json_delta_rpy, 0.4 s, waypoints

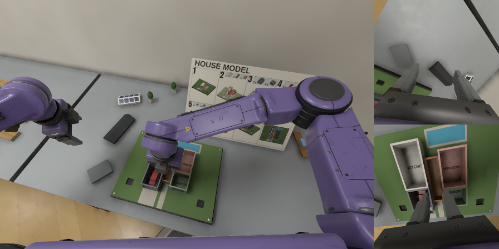R 332 55 897, 5 2 -100, -24 -97 -3, 32. L 439 354 965, 25 8 -97, 94 21 26, 76. Base. Head -1 55. Camera 122 -1 1436, 57 -2 -82, -3 -100 0

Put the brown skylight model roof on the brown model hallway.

{"right": {"position": {"x": 36.4, "y": -160.6, "z": 9.6}, "rotation": {"roll": 1.5, "pitch": -8.8, "yaw": 3.5}}, "left": {"position": {"x": 17.5, "y": -12.2, "z": -22.3}, "rotation": {"roll": 4.8, "pitch": 5.2, "yaw": -27.7}}, "base": {"forward": 0.1, "left": 0.0, "turn_left": 0.0}}
